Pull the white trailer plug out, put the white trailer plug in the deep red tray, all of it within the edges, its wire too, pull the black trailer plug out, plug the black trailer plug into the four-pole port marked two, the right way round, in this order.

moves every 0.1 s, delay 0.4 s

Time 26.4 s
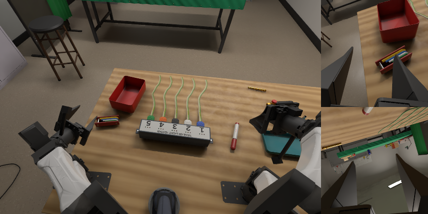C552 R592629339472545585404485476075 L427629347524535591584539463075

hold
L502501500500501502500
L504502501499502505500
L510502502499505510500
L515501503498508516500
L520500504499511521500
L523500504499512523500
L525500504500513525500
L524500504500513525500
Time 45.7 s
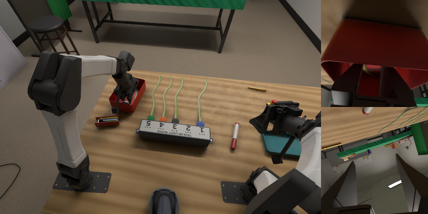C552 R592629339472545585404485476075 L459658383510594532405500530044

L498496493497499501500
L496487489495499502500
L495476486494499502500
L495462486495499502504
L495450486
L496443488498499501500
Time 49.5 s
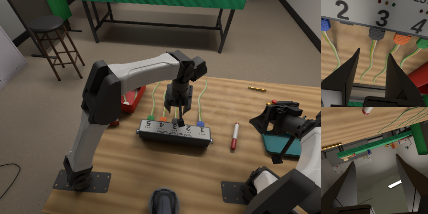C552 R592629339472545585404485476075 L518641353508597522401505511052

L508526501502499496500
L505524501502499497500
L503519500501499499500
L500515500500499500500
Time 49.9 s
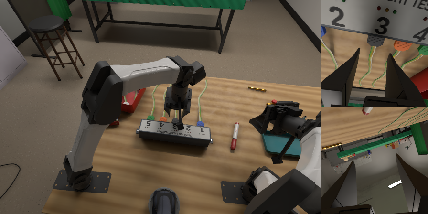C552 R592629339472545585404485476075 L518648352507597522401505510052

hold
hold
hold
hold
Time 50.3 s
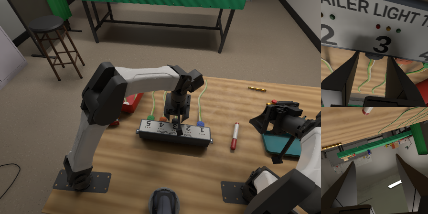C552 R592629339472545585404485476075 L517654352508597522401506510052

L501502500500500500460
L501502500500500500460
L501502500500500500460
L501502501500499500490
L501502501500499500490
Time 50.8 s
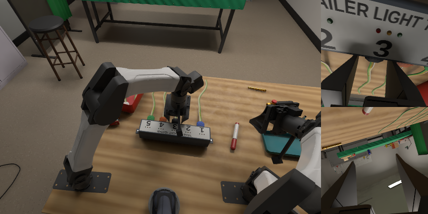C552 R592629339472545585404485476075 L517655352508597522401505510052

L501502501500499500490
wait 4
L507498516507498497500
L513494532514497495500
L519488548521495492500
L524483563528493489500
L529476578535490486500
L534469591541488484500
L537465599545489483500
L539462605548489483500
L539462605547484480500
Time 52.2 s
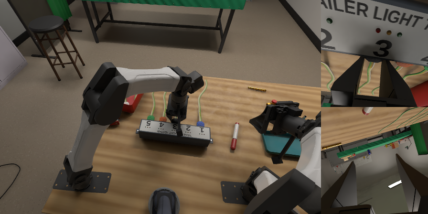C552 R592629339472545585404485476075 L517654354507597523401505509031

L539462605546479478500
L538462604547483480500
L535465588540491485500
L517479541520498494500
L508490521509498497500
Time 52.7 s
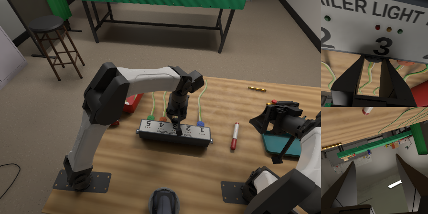C552 R592629339472545585404485476075 L518654359508595531401506508031

L502497511
hold
hold
hold
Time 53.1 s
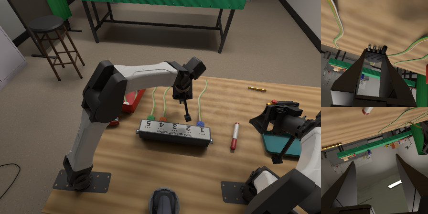C552 R592629339472545585404485476075 L526645380516578560402518503031

L499504494497499502500
L497509483492501505500
L497515468485503508500
L497520455480505511500
L501522446476507511500
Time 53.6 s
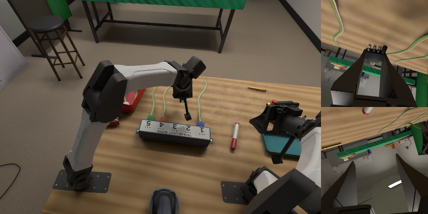C552 R592629339472545585404485476075 L526645381516578561402519502031

L504522443475508511500
L505520445475507510500
L504518449477506508500
L501514457481504506500
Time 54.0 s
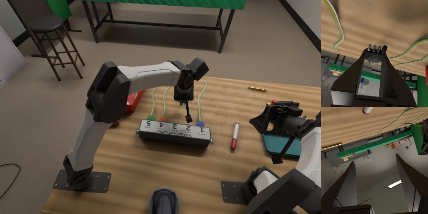C552 R592629339472545585404485476075 L528647375514583553401514504031

L498510467485502504500
L499506477
L501504486
hold
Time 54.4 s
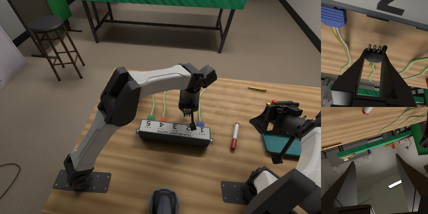C552 R592629339472545585404485476075 L532653361511594533401508510031

L501502495
hold
hold
L498501494497499502500
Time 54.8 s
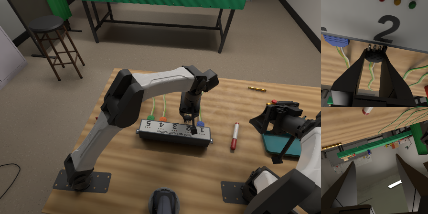C552 R592629339472545585404485476075 L532654356509596526401507511031

L497501492496499502500
L497501490495499503500
L496501489494499503500
L498501490
L499501490
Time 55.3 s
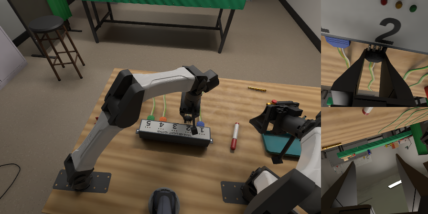C552 R592629339472545585404485476075 L532654355509596526401506511031

L498502489496499502500
L498503488495500502500
L496504487495501502500
L495505485493502503500
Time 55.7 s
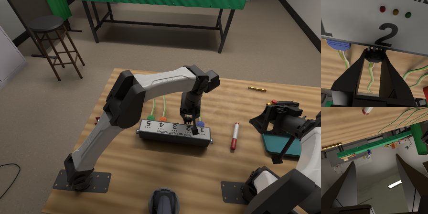C552 R592629339472545585404485476075 L531654353507597523401505510031

L494505482492500503500
L493504480491498502500
L492504477490500503500
L491504474489503504500
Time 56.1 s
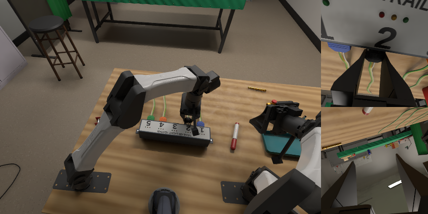C552 R592629339472545585404485476075 L531655352506598521401504511031

L490503471488503505500
L489502469486502505500
L488502469
hold
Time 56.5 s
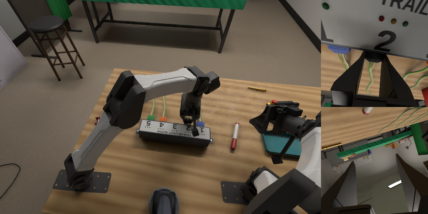C552 R592629339472545585404485476075 L531655351506598521401504510031

L488502470
hold
L487502468485502505500
L484501459481502507500
L479501447477503509500
L474499436472504511500
L469497426467504513500
L465494418463504515500
L460491408458504517500
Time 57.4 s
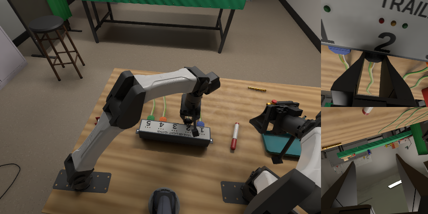C552 R592629339472545585404485476075 L531655350506598520401504510031

L455487398453506519500
L451483390449506521500
L449482386448501521500
L448481385448498522500
L449480386448506521500
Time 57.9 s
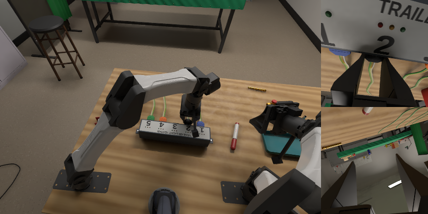C552 R592629339472545585404485476075 L531655348506598519401504511031

L450480389448513521500
L450480390448503521500
L448481390448492522500
L448481390447501522500
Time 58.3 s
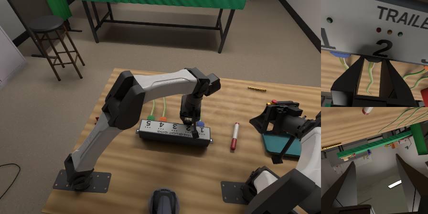C552 R592629339472545585404485476075 L531655346506598518401504512031

L450480391447512521500
L450480390447503522500
L448482390447492522500
L448481390447501522500
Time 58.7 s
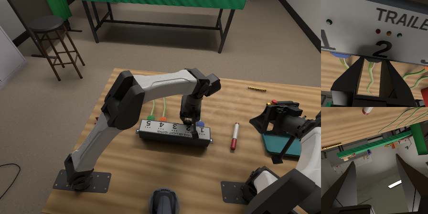C552 R592629339472545585404485476075 L531655346506598519401503513031

L450480391447512521500
L450480390447510521500
L449482390447504522500
L449481390447502522500
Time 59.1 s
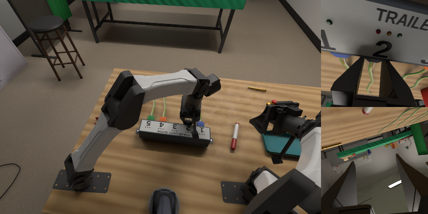C552 R592629339472545585404485476075 L531655346506598519401504512031

L450480391447501521500
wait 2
L456485404454502518500
L462490417460502515500
L468494432467501513500
L474497445473501510500
L479499459479501508500
L485500472485500505500
L491500485491499503500
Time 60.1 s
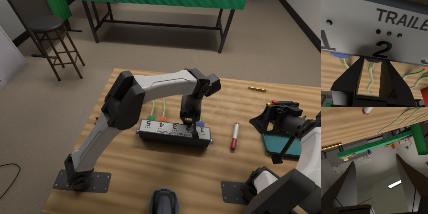C552 R592629339472545585404485476075 L531655348506598521401504511031

L498500499498498500500
L503499514504497498500
L508497526509496496500
L509497528510496495500
L508497521509497496500
L505499508504499498500
L501500496499500500516
L501501493498500500500
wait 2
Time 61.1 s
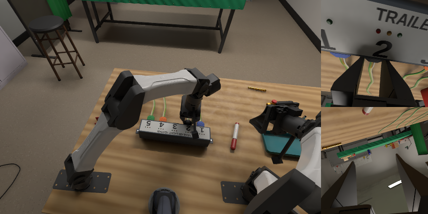C552 R592629339472545585404485476075 L531654351506597522401504509031

L497499496498499501500
L490491495497499504500
L484480493496499507515
L484462495499499507500
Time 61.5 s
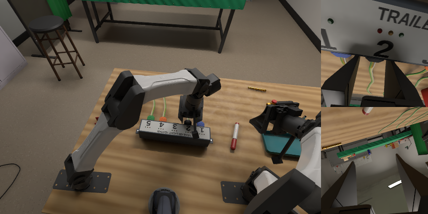C552 R592629339472545585404485476075 L531655350507597522401505510047

L486450497502499506512
L493450500504499502500
L500458504506499499500
L501474503
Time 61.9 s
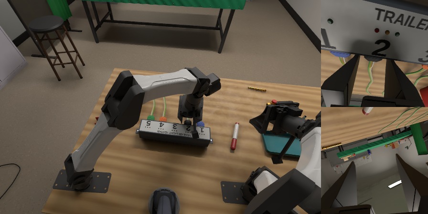C552 R592629339472545585404485476075 L530653350506598521401504510058

hold
L497497500501499502500
L495501499
hold
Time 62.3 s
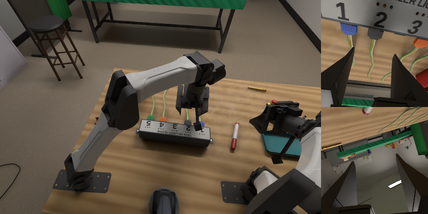C552 R592629339472545585404485476075 L531638350507597525401505510070

hold
hold
hold
hold
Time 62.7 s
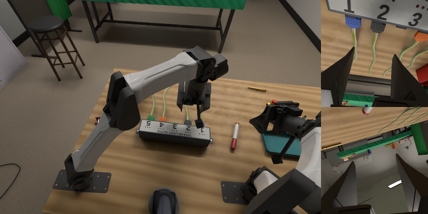C552 R592629339472545585404485476075 L531635351508596527401505510070

hold
hold
hold
hold
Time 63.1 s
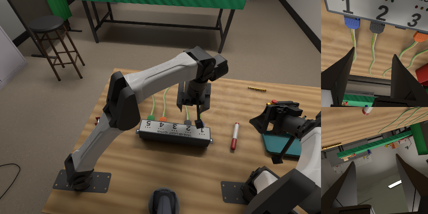C552 R592629339472545585404485476075 L531635351508596527401505510070

hold
hold
hold
hold
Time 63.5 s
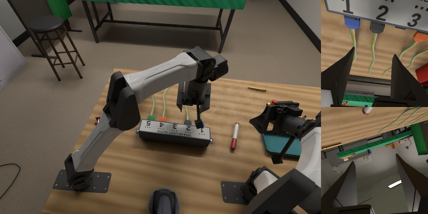C552 R592629339472545585404485476075 L531635351508596527401505510070

done
